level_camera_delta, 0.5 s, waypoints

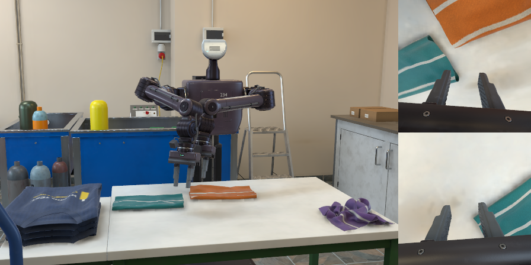R -62 437 1515, -9 97 -22, -91 1 40, 40. L -4 438 1660, -13 94 -31, 91 -1 -41, 40. Base. Camera 1349, 0 16 99, 100 0 0

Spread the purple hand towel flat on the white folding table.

R501501499500500500500 L501501499500500500500 B583524625
